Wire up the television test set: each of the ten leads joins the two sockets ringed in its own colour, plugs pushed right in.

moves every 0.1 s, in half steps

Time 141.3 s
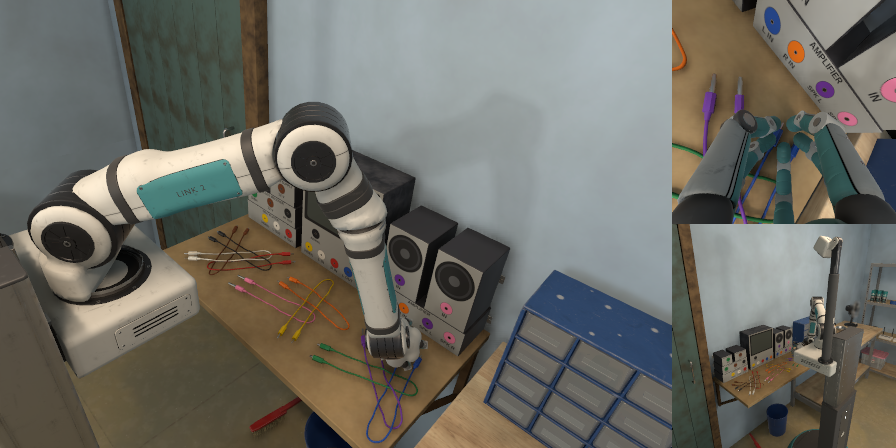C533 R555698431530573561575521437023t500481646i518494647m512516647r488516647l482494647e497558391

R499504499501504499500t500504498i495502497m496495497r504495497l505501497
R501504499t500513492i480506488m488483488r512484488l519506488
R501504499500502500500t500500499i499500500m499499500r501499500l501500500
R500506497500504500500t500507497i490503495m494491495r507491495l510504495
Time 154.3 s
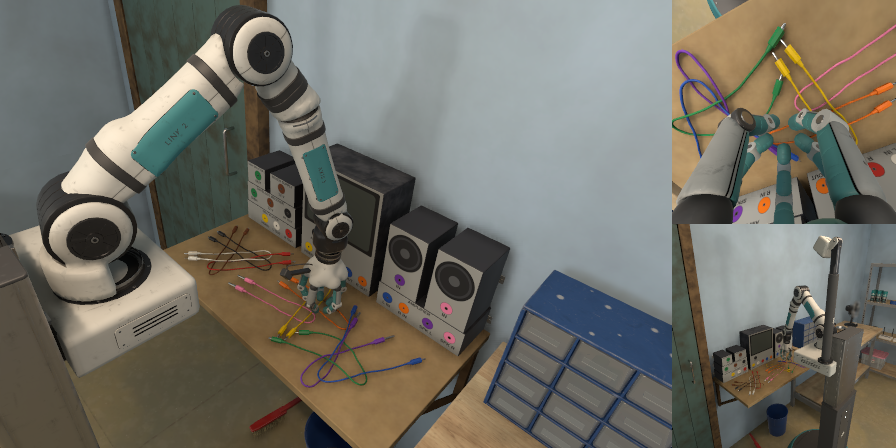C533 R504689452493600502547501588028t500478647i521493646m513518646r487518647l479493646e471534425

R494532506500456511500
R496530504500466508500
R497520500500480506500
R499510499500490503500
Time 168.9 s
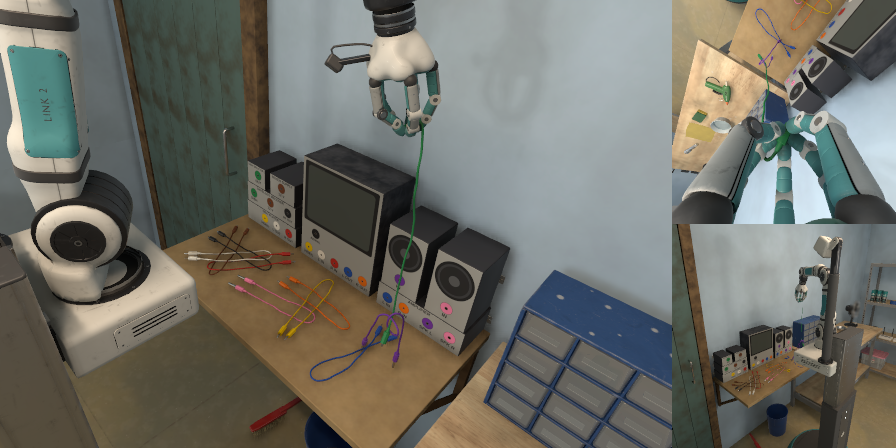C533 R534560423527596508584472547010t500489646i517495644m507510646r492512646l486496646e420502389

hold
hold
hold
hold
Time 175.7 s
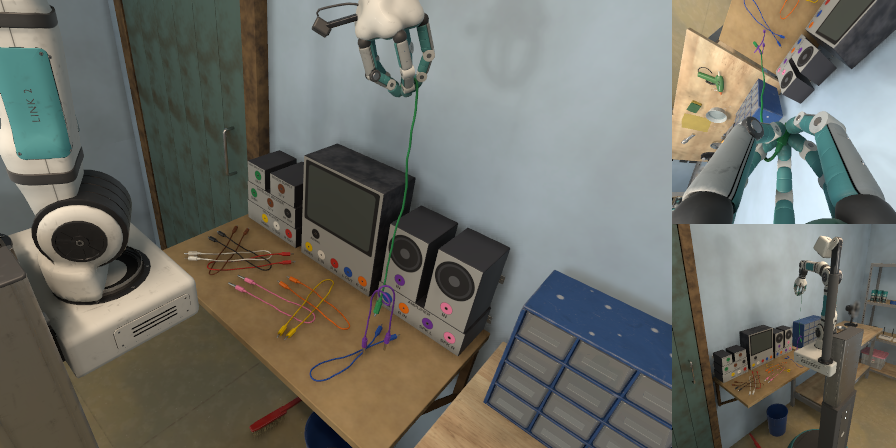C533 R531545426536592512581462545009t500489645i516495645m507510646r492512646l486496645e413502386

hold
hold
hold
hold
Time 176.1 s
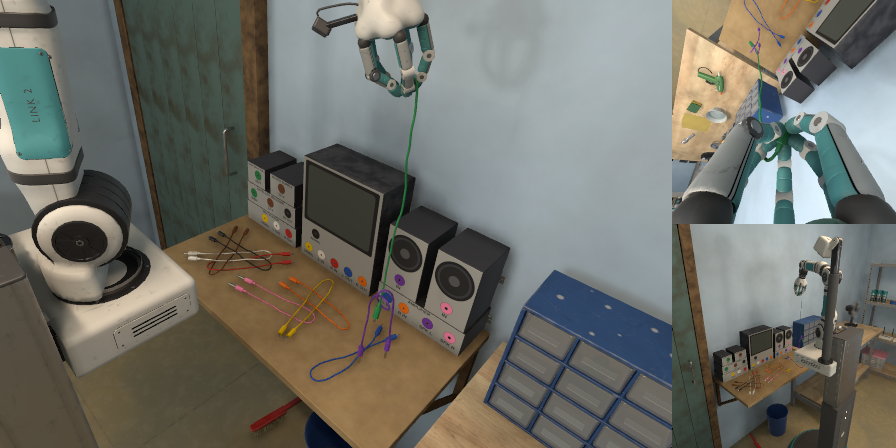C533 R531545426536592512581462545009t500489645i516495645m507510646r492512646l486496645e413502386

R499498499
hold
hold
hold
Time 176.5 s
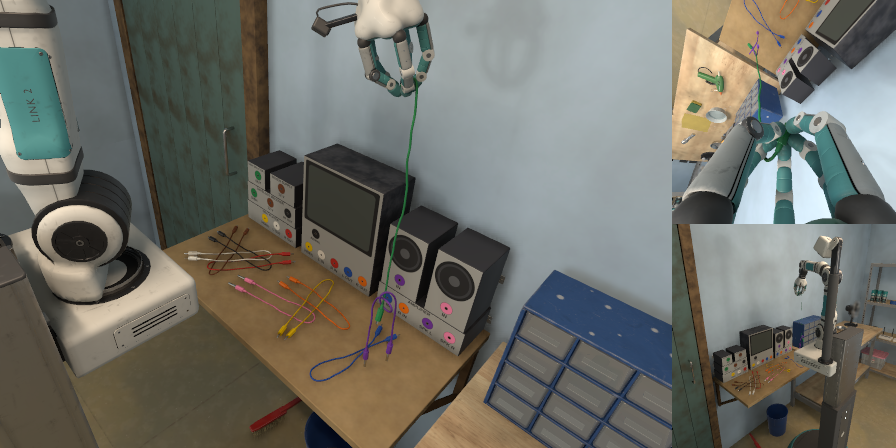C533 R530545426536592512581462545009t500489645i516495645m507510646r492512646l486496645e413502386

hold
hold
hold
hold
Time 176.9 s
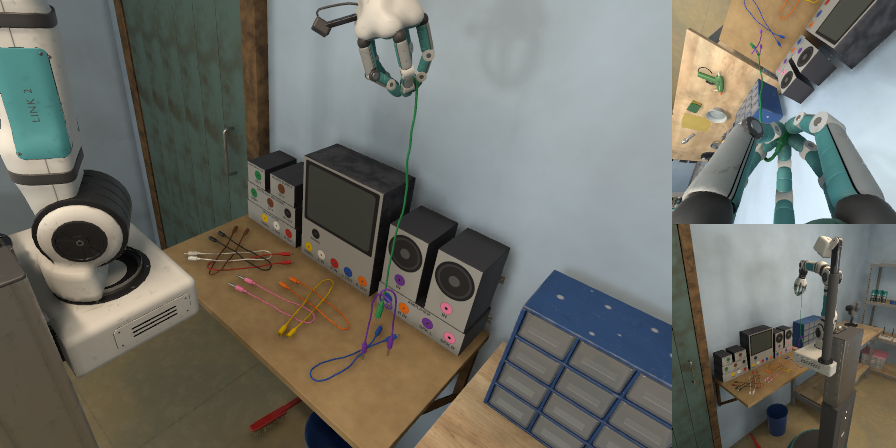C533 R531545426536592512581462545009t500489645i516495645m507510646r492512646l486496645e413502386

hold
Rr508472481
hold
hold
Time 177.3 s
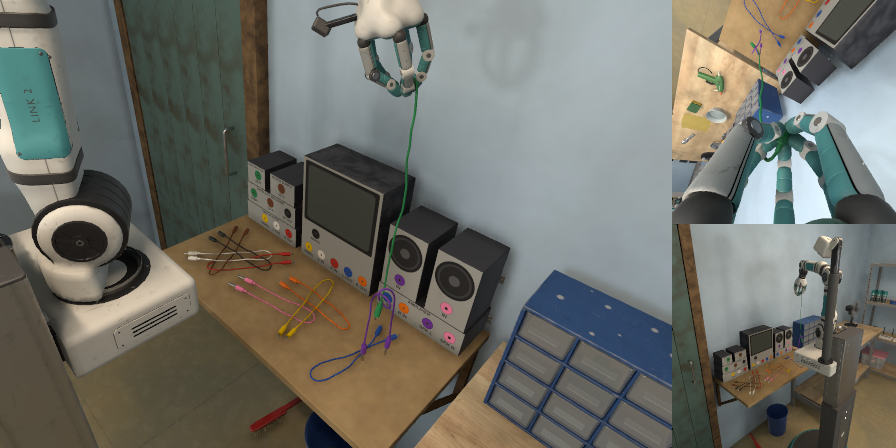C533 R531545426536592512581462545009t500489646i517495645m507510646r492512646l486496645e413502386

hold
hold
hold
hold
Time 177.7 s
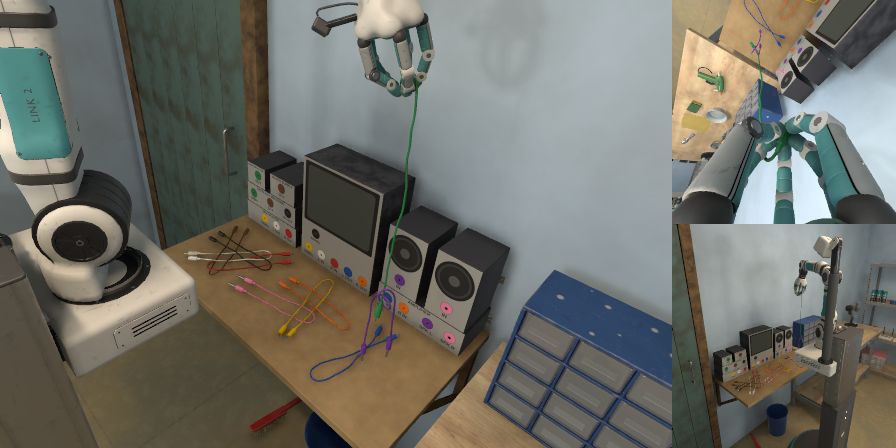C533 R531545426536592512581462545009t500489646i517495645m507510646r492512646l486496645e413502386

R501498501
R506498506
R512498519
R518500530503498500500
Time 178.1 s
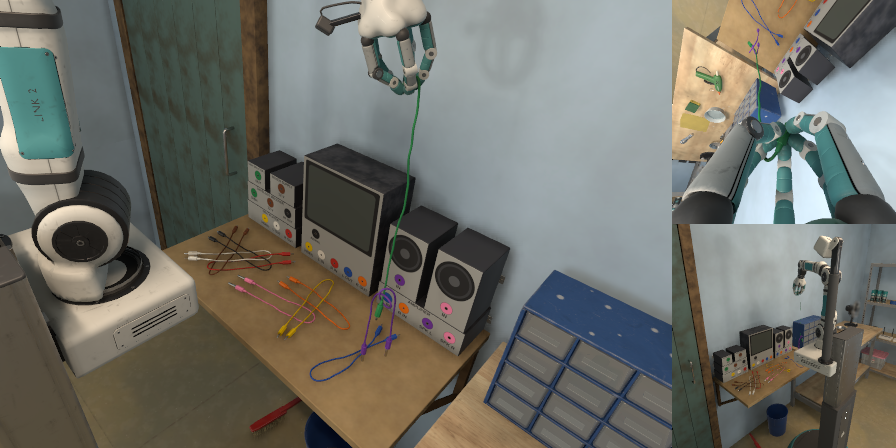C533 R532544430536592513581462545009t500489645i517495645m507510646r492512646l486496645e415502387

R522500540
R526500544503500500500
R530504546504500501500
R532508544
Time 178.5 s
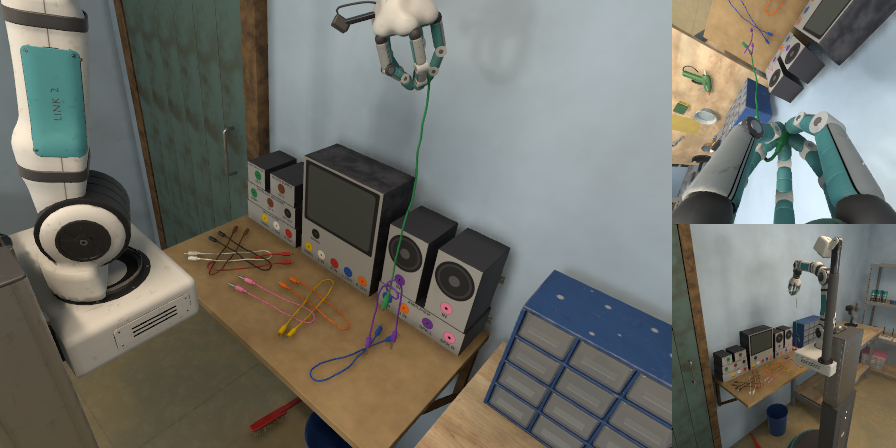C533 R538545440535593515581462545009t500489646i517495645m507510646r492512646l486496645e423502390

R535514536501500501500
R538522525500500503500
R538530508499500504500
R537536492496500504500i483507489m485473475l523520479
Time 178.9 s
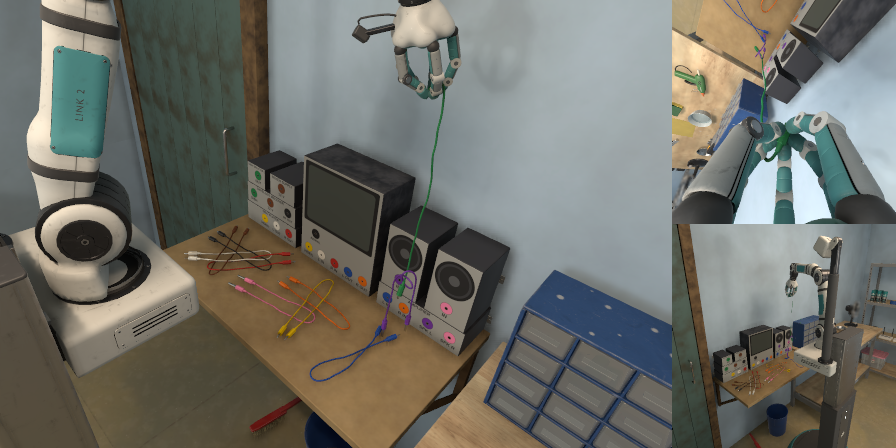C533 R547551445532594514582465545009t500489645i517495645m507510646r492512646l486496645e433504395

R533534477496500504500
R528532465496500504500
R521530458496500504500t500517489i486506491m487475478r506475483l520519482
R514532456496500504500t500513492i491504495m489479484r503478488l515517487
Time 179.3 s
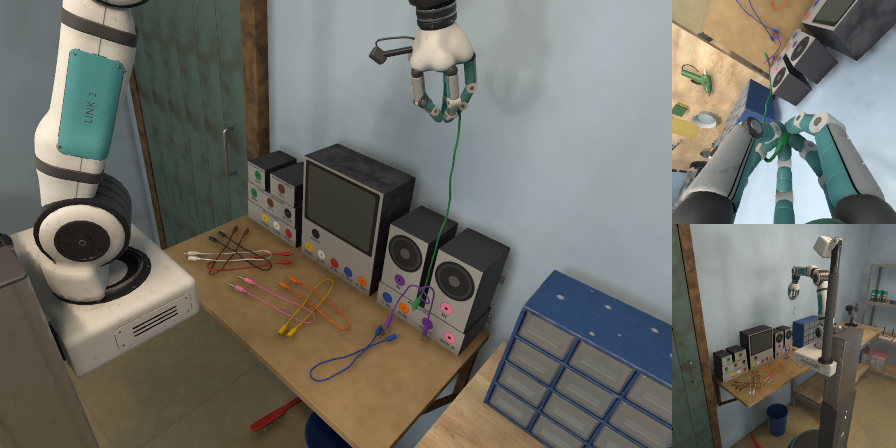C533 R553559437529595510583470547009t500489646i517495645m507510645r492512646l486496645e439506396

R499532456496500504500
R485534459496500507500m489478483
R475532463496500507500
R469534468496502507500
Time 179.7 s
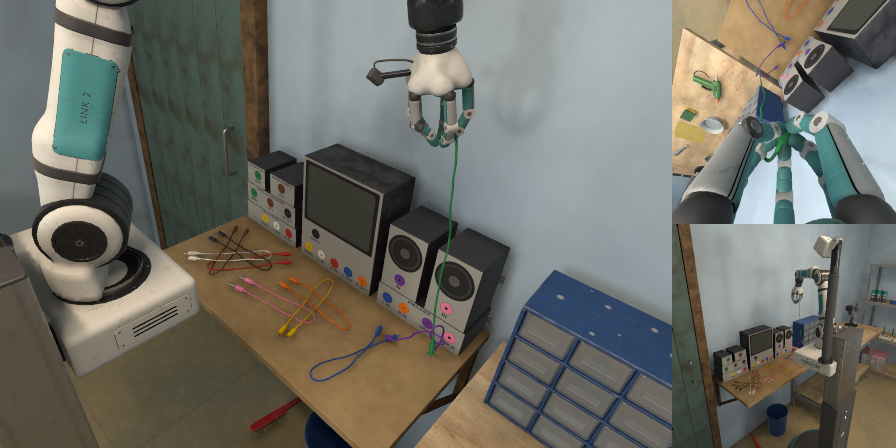C533 R550567429524597507585475547009t500489646i517495645m507510646r492512646l486496646e438505394

R464534471497502508500
R461532474497500508500
R462532475497500508500
R461534477497500508500
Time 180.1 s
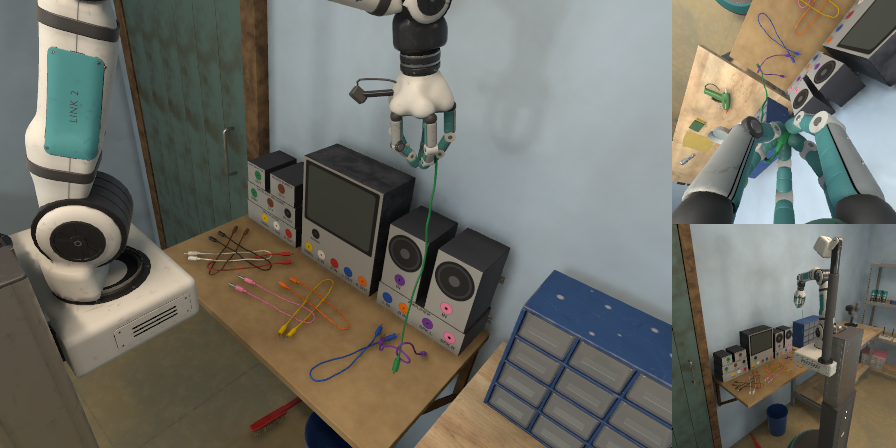C533 R542575423518598505586482547009t500489646i517495645m507510646r492512646l486496646e433504392

R461536477498500507500
R462536475497500506500
R465536475496500507500
R468538475497500508500
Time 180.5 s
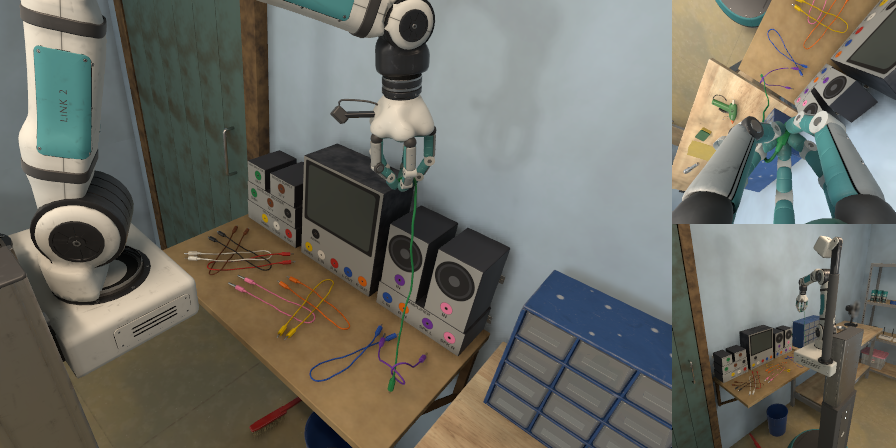C533 R534584418513599503587487548009t500489646i517495645m507510646r492512646l486496646e429503391

R468540475498500507500
R469540477498500507500
R469540480498500507500
R469542480498500507500
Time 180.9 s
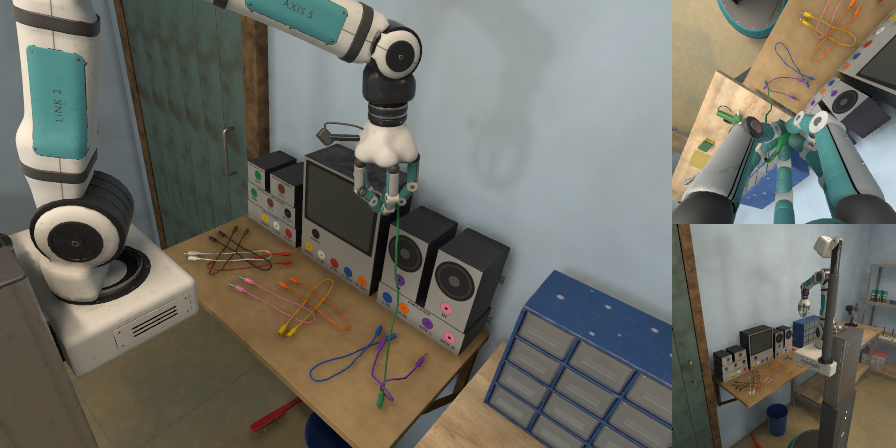C533 R527593414508600502587492548009t500489646i517495645m507510646r492512646l486496646e427503390

R468544481497500506500
R466544485499500504500
R465546489500500506500
R461550494500500506500
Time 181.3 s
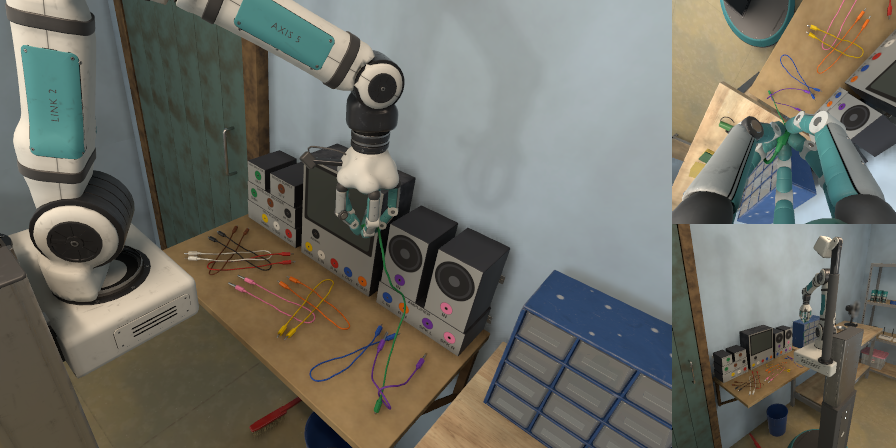C533 R519604411503600501588496548009t500489646i517494645m507510646r492512646l486496646e425503390

R452558499499500504500
R446562505499500504500
R445562512
R444562517500500503500i492505495m488479483l516516486
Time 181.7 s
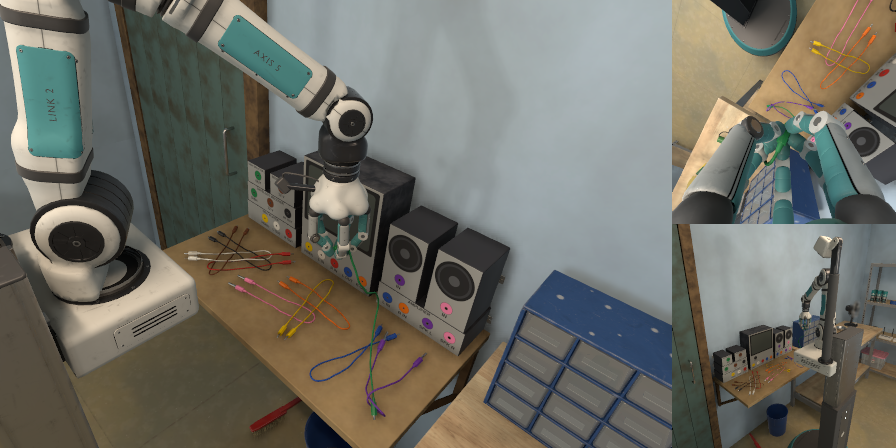C533 R507618413501600500588499548009t500488646i517494645m507510645r491509645l486501645e423502389

R446562524r505482488l517511487
R449562527t500517490i488506493m487478482r507481488l520509486
R450562529t500516491i490505494m488479483r506482489l519508487
R450562532t500518489i487506492m486477481r507480487l521509485
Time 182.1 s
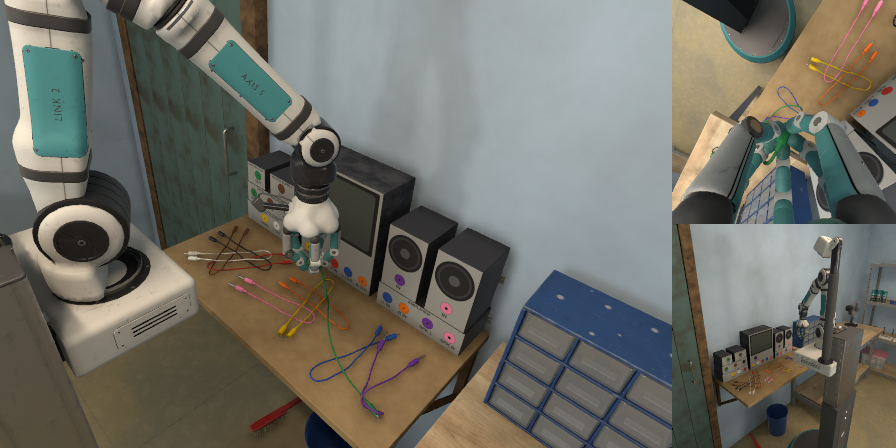C533 R496632419500600500588500548008t500488646i517495645m506510645r491509645l486500645e424503391

R453562534t500520487i484507490m485475478r509479485l524509482
R454562536t499521486i482507488m484474477r510478484l525509481
R455562537
R455562537r509479484l524508481
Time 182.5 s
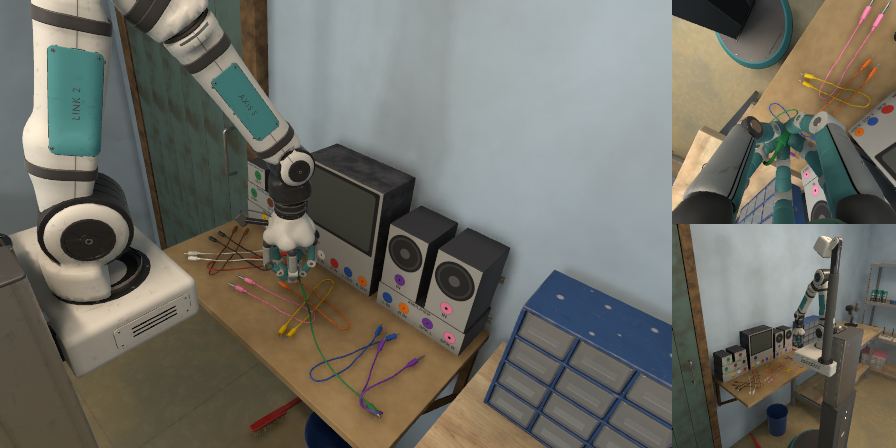C533 R486646428500600500588500548008t500488646i517495645m506509645r492509645l487499645e430504395

R455562537
R457562539
R457562539m484475477r509480485l524507482
R457560539
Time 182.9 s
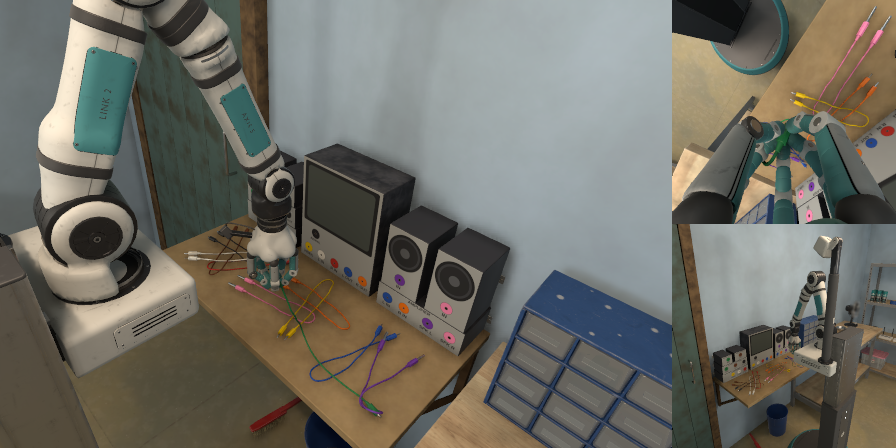C533 R476660437500600500588500548007t500488646i517495645m506509645r492509645l487499645e438507405

R457560539
R457562539t499521486i481507487r509481486l524506483
R457562539
R457562539t499521486l524505483
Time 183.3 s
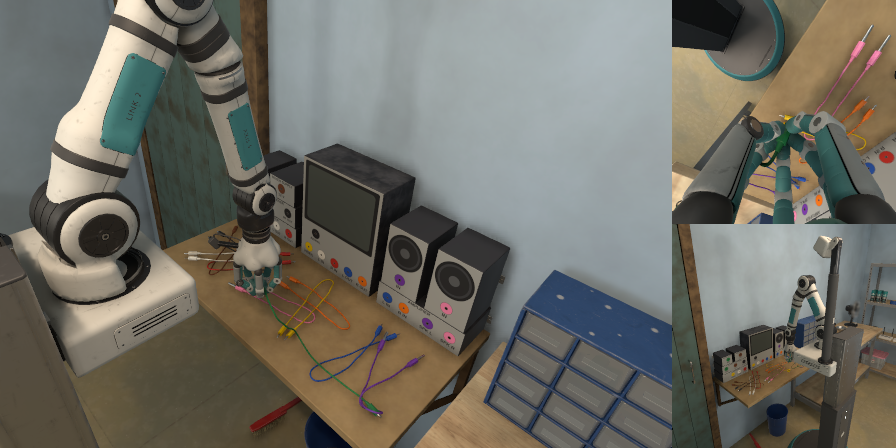C533 R466675446500600500588500548007t500488646i517495645m506509645r492509645l488498645e445514420

R457562539
R457560539
R455558540i477507483m484478480r516480481l526506481
R453556540
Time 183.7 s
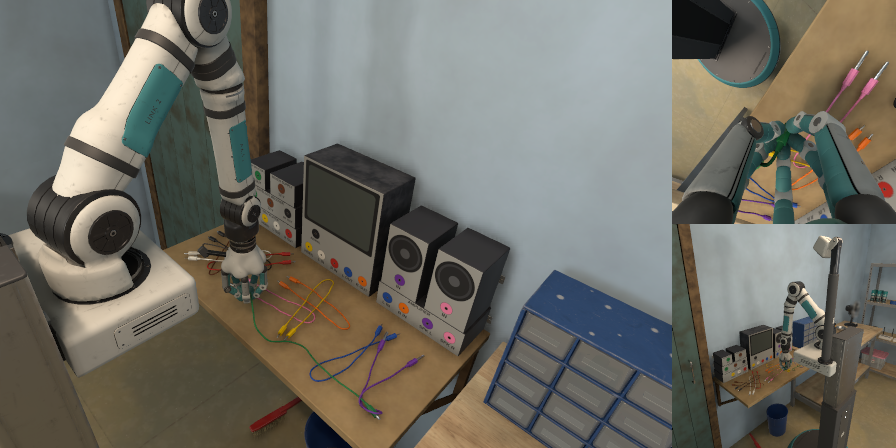C533 R456689455500600500588500548007t500488646i517495645m506509645r493509644l488498645e446524437

R453554540
R455550540
R461540535
R470528526
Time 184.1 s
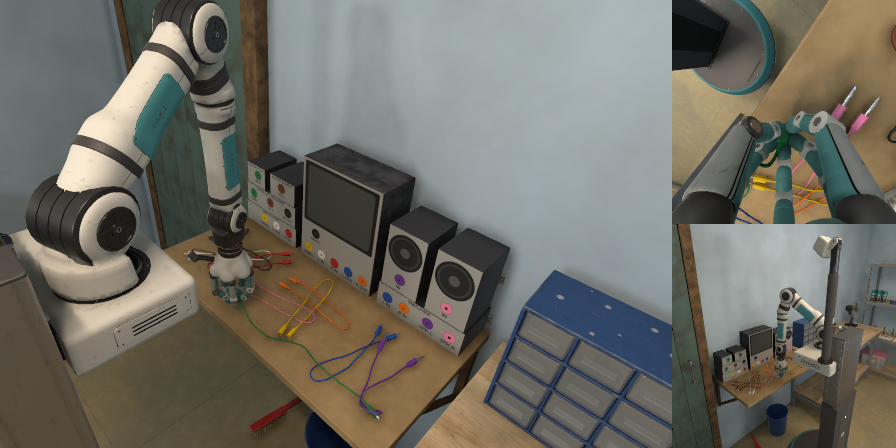C533 R447699464500600500588500548007t500488646i517494645m507509645r494509644l488499645e442535450

R481516515t500518489i480507486m486480484r513482485l522504485
R491508505t500515491i485505490m489484488r510486489l518503489
R497508500
R500512497m488484488
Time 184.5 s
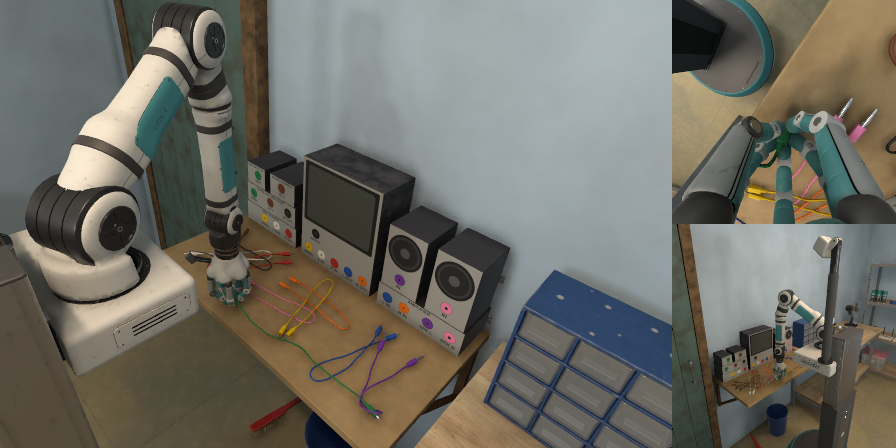C533 R445702466500600500588500548008t500488646i517494645m507509645r493509645l488498645e440538454

R500514497t500515491
R500512497
hold
R501500499
hold
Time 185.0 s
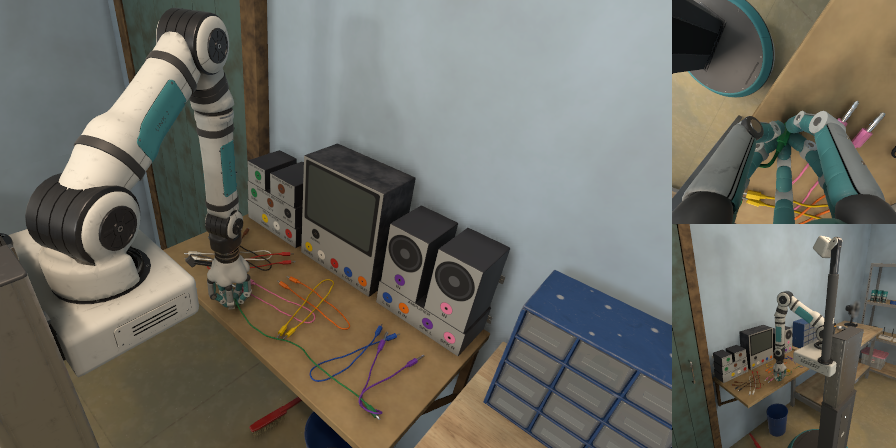C533 R445704466500600500588500548008t500488646i517494645m507510645r493509645l488498645e441540455

hold
Rt500511494i488504493m491487491r508489492l514503492
Rt500504498i496501497m497495497r503496497l505501497
Rt500499500i501500500m500501500r500501500l499500500
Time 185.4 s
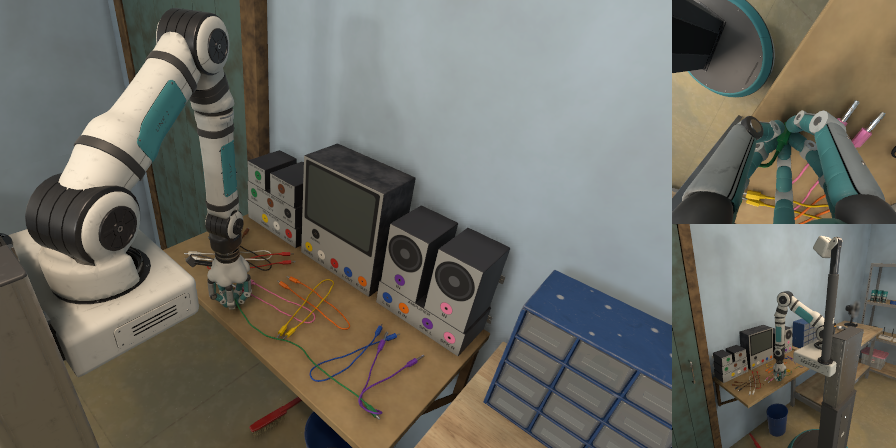C533 R445704466500600500588500548009t500487647i518494645m508510646r493510645l487498645e441540455

hold
Rm500500499r499500500l499500500
Rt500500499i502500500m500500499r499500499
Rt500497499i504499500m502502499r498502499l498499499
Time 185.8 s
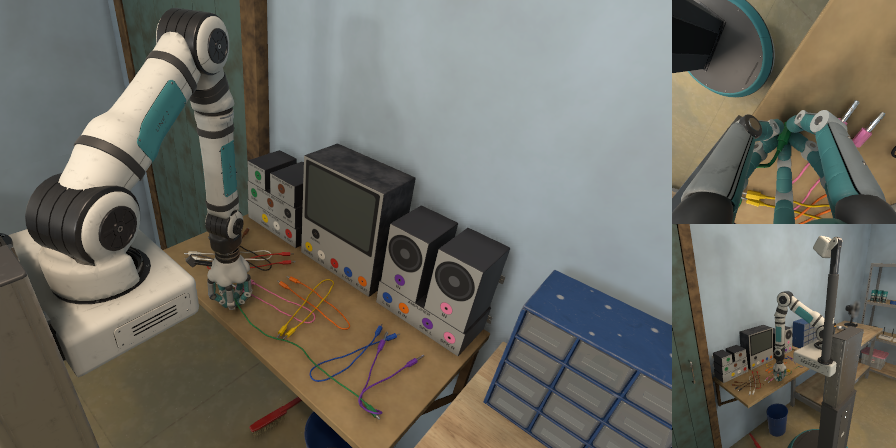C533 R445704466500600500588500548012t500485646i519494645m508512646r492511645l486498645e441540455

Rt500491499i508497500m505506500r496506500l494497500
Rt500487500i510496501m507510501r493509502l490495501
Rt500491500i508497501m506508501
Ri504499501m503505501
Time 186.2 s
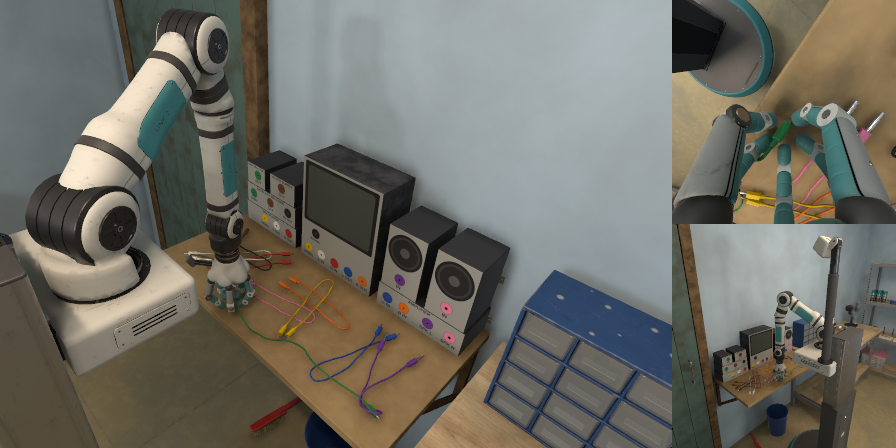C533 R445704466500600500588500548034t500474646i528491646m515520646r486519646l477493646e441540455

Rt500500501i500500501l497498501
hold
Ri498501500r499501500
R500496497i497501500
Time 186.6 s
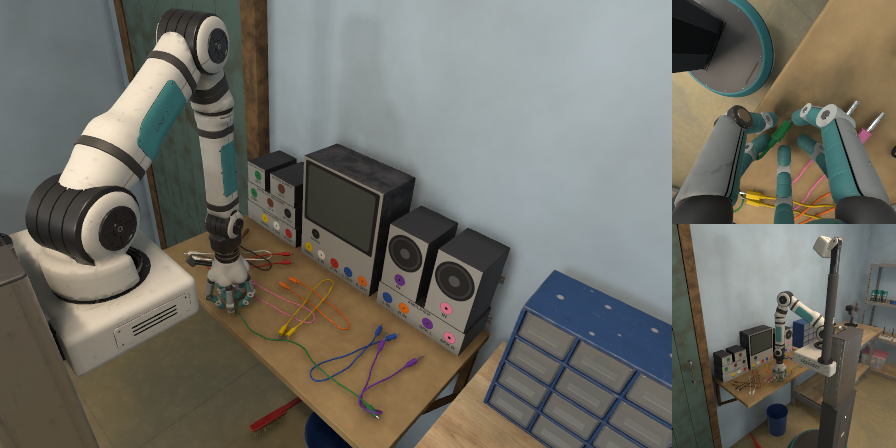C533 R445704466500600500588500548035t500474647i527491647m515521646r485521646l475492647e441540455

R500494497i497501500
R500492497
R500488497
R500480497
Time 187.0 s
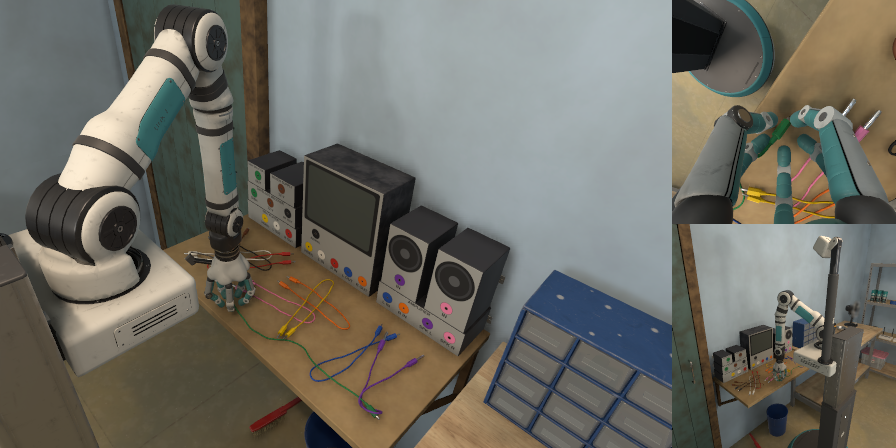C533 R445702466500600500588500548036t500474647i525492647m515521646r485521646l475492647e441539454

R500464497
R500452497
R499446496
R499448496
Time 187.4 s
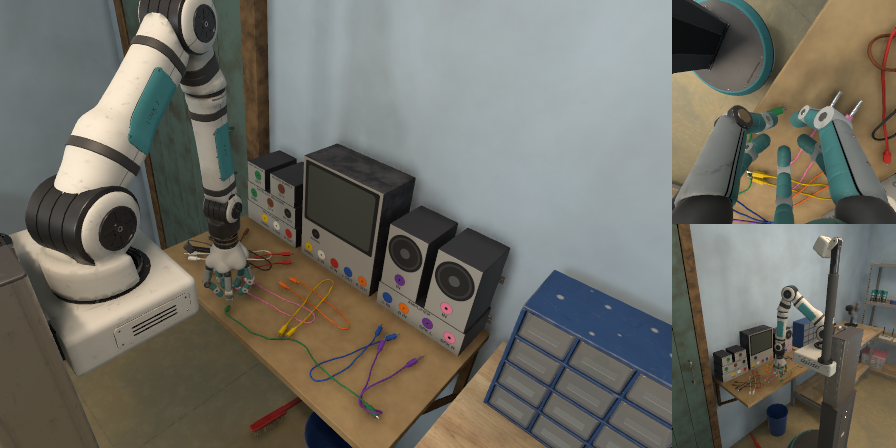C533 R445692466500600500588500548036t500474647i525492647m515521646r485521646l475492647e438530448

R500466497
hold
hold
hold
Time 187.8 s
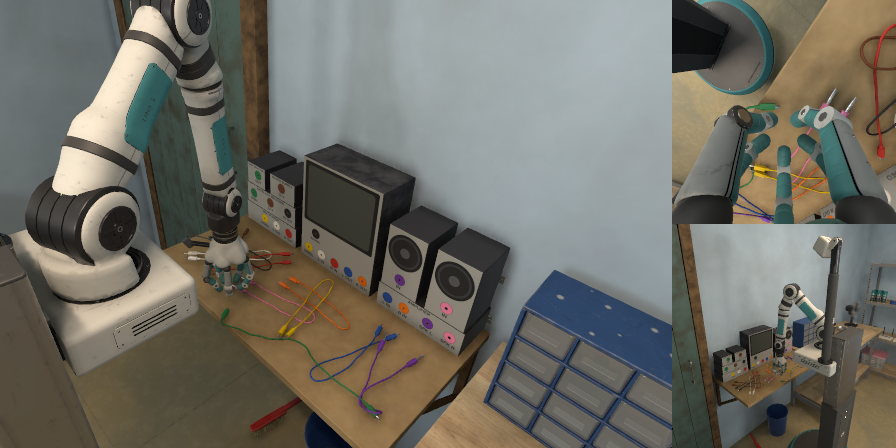C533 R445689466500600500588500548036t500474647i525492647m515521646r485521646l475492647e437527445

hold
hold
hold
R507494502501502499500
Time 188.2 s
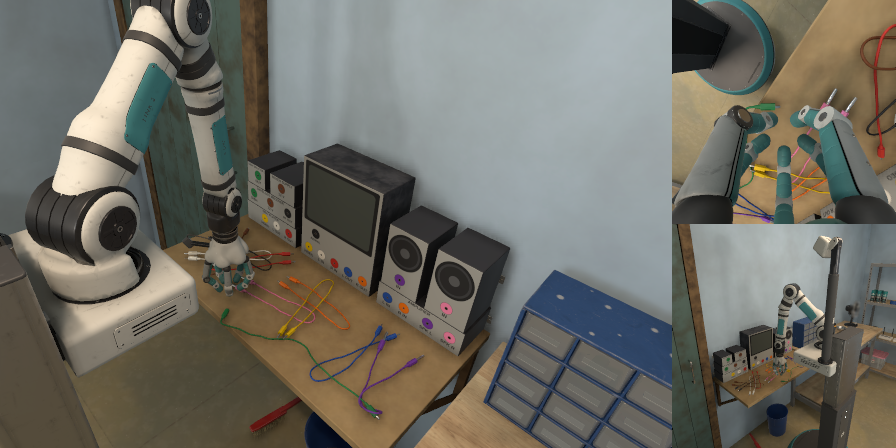C533 R445689466500600500588500548036t500474647i525492647m515521646r485521646l475492647e437527445

R514486506504506499500
R535472508509518497500
R558462505514530495500
R577458493516540493500
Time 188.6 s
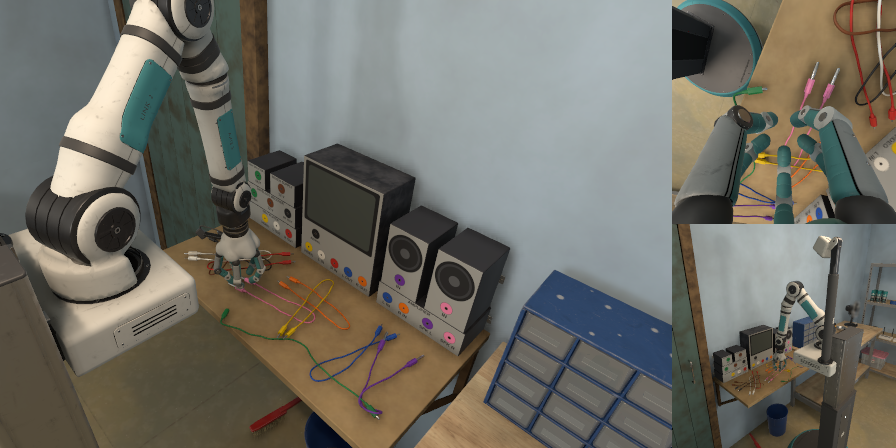C533 R455683468504600508595494532036t500474647i525492647m515521646r485521646l475492647e439523439

R588458479516550493500
R590464466514554495500
R589468456514554495500
R587470449514554495500
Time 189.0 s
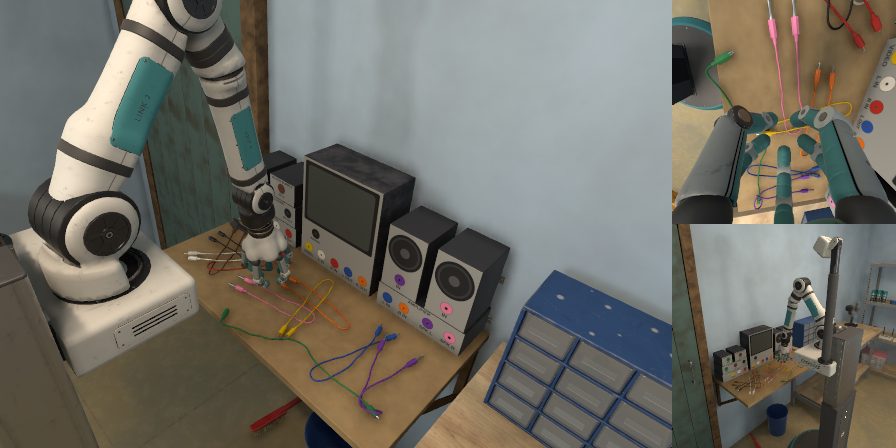C533 R475675461513598516599489491036t500474647i525492647m515521646r485521646l475492647e446518427

R589474445514554495500
R587476441514554495500
R587476441514552495500
R579480444514548495500
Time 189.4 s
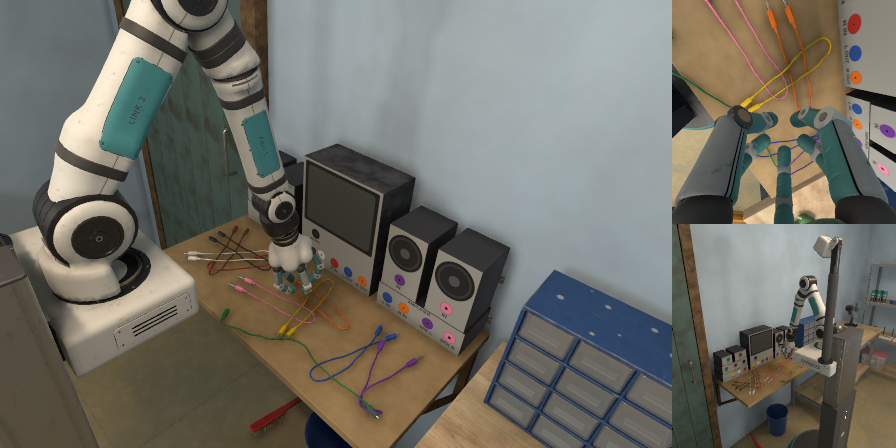C533 R493670450523595518586488451036t500474647i525492647m515521646r485521646l475492647e450515417

R569484450514542495500
R562486457514536497500
R557484462516532499500
R556484466517532500500
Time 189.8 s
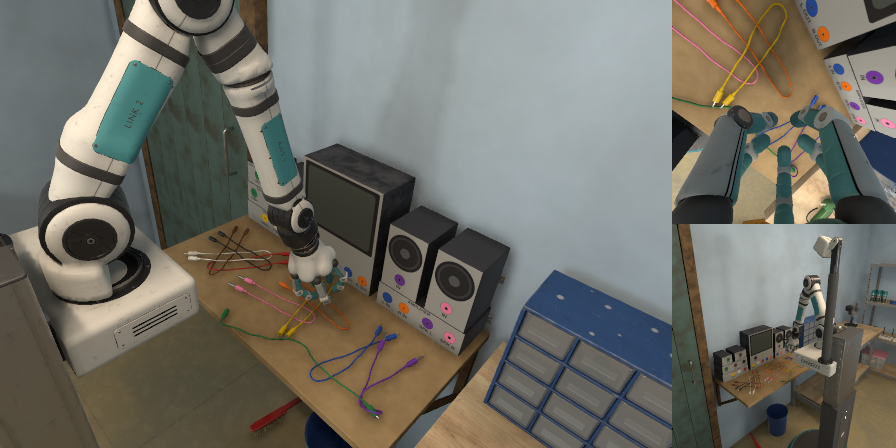C533 R507667442530593522570494428036t500474647i525492647m515521646r485521646l475492647e454515410

R554484467516532502500
R554484470515530505500
R556482474517530503500
R557482478517530503500
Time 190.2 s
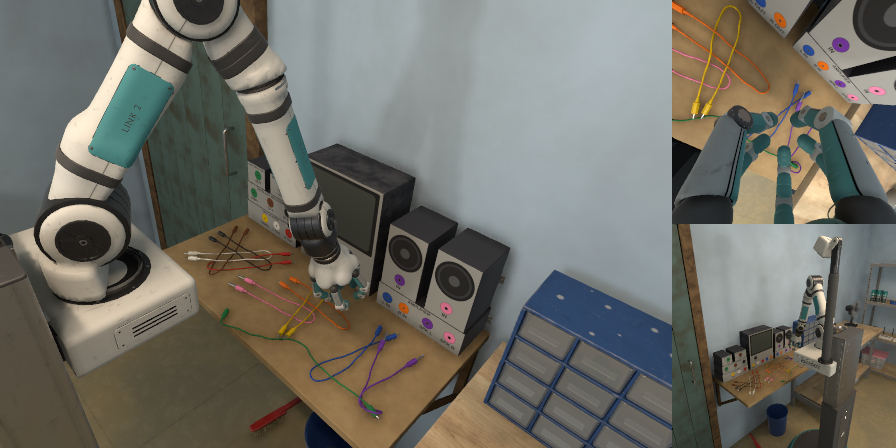C533 R519664436533591526551506414036t500474647i525492647m515521646r485521646l475492647e458515404

R554482484514524503500
R545484495511518503500
R535486502508512503500
R524490505
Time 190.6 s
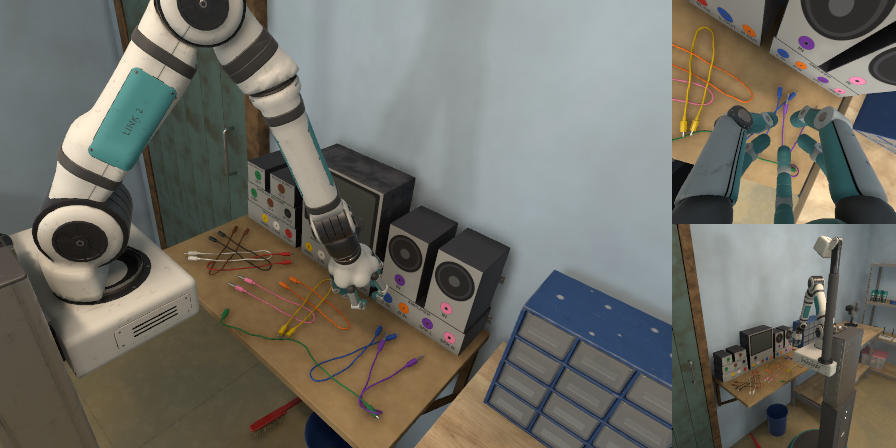C533 R529661436534589529541514410036t500474647i525492647m515521646r485521646l475492647e460516402

R513492504501500499500
hold
hold
hold
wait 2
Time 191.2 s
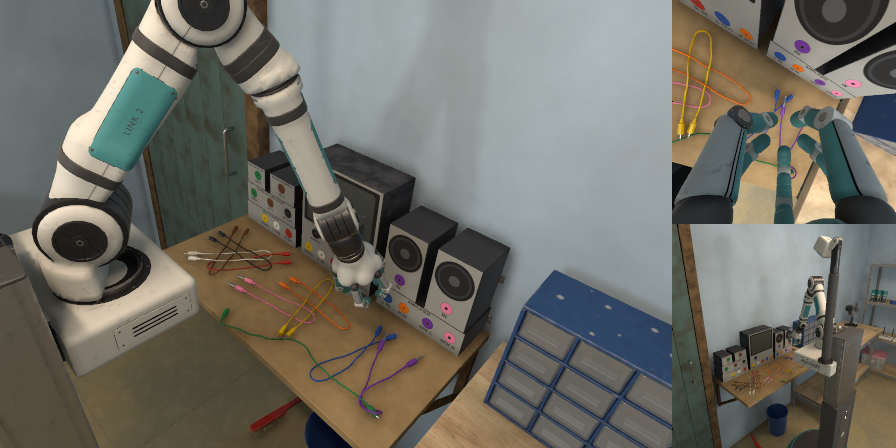C533 R530661436534589529541514410036t500474647i525492647m515521646r485521646l475492647e461516402

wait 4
R497498500
hold
hold
hold
R493494498t500503500i497501500m499498500r502497500l503501500
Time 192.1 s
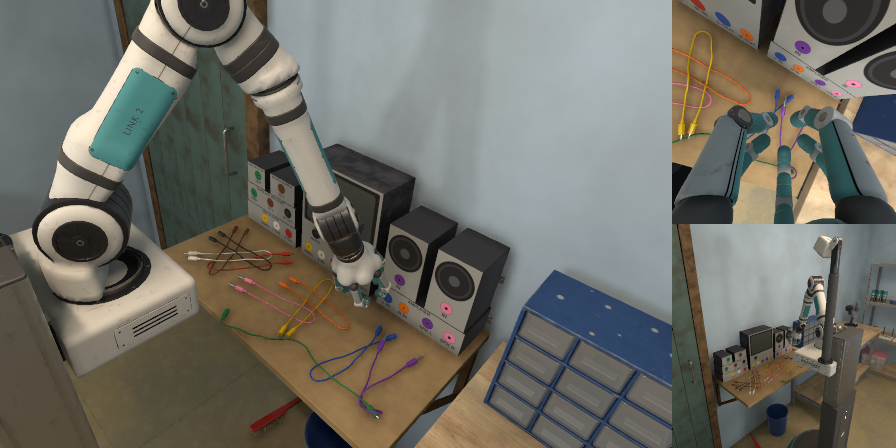C533 R530661437534589529541514410036t500474647i525492647m515521646r485521646l475492647e460516402

R483492502501498499500t500504498i495502498m498497498r503496498l505502498
R460500513500492500500t500511495i486505493m492489494r508489494l514505493
R439512526500486503500t500501500i499501500m499499500r501499500l501500500
R419524537499482504500t500503499i496501498m498496498r503496498l504501498
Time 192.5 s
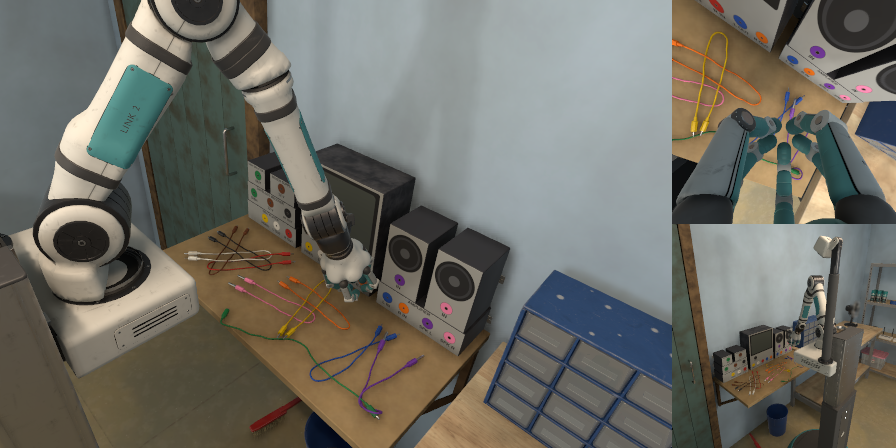C533 R522661440532589532546514412020t500482644i516495643m510514643r490514643l484495643e458515403

R407534542497480506500t500508496i489503494m493490494r507490494l512504494
R404540542494478506500t500498501i502499502m502502502r498502502l497499502
R403542541494476506500t500495503i507498504m504505504r496506504l493498504
R402546539494474506500r494508505
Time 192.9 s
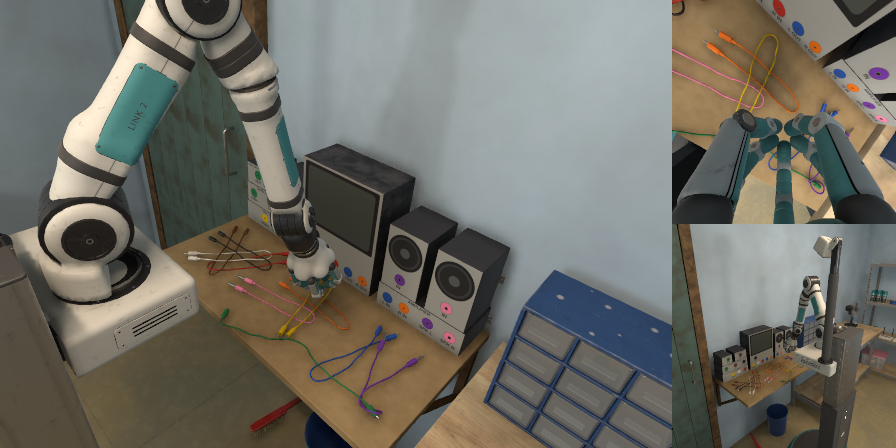C533 R501670449523592532559513421020t500481645i516495644m511514644r490514645l484495644e457516412

R403546535491472505500
R402546531490472504500
R399548525490472504500
R399548516487470504500
